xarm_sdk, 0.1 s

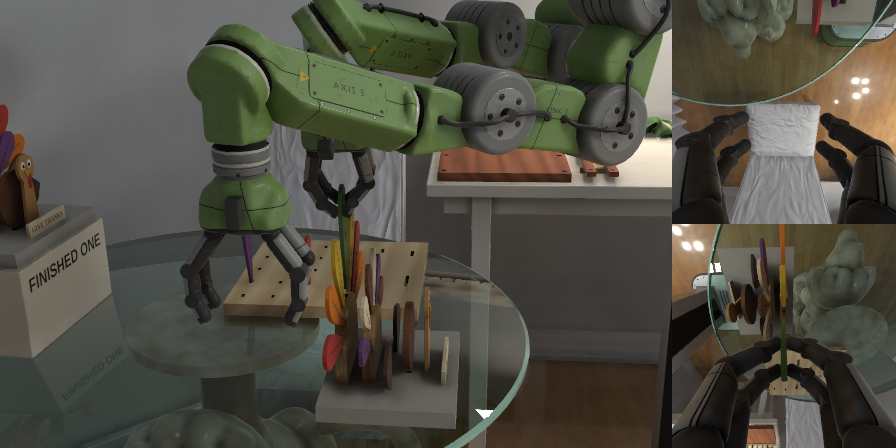R 448 188 278, -1 -23 -97, 100 0 -1, 0, tips 18 -8 146, 18 8 146, -18 9 147, -18 -8 147. L 503 502 259, 0 0 -100, -100 0 0, 79, tips 18 48 147, 18 -47 147, -18 -47 147, -18 47 147. Base. Camera 267 1365 651, 15 -93 -32, -99 -15 -3
right.set_servo_cartesian([447.9, 188.0, 278.4, -179.6, 13.6, 90.2])
right.set_gripper_position(3)
right.move_thumb(18.4, -8.1, 146.3)
right.move_index(18.4, 8.3, 146.2)
right.move_middle(-18.4, 8.5, 146.5)
right.move_ring(-18.4, -7.8, 146.7)
left.set_servo_cartesian([502.8, 502.4, 259.1, -179.7, -0.2, -90.2])
left.set_gripper_position(532)
left.move_thumb(18.5, 47.7, 147.0)
left.move_index(18.4, -47.2, 146.6)
left.move_middle(-18.4, -47.4, 146.9)
left.move_ring(-18.4, 47.4, 146.9)
base.move(0.0, 0.0, 0.0)

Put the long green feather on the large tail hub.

right.set_servo_cartesian([448.3, 187.2, 278.0, -179.6, 13.6, 90.2])
right.set_gripper_position(0)
right.move_thumb(18.4, 4.4, 140.1)
right.move_index(18.4, -11.0, 136.7)
right.move_middle(-18.4, -11.9, 136.1)
right.move_ring(-18.4, 13.1, 135.7)
left.set_servo_cartesian([502.5, 502.1, 259.4, -179.7, -0.2, -90.2])
left.set_gripper_position(538)
left.move_thumb(18.4, 47.2, 147.0)
left.move_index(18.4, -48.1, 146.5)
left.move_middle(-18.4, -47.7, 146.9)
left.move_ring(-18.4, 47.1, 146.7)
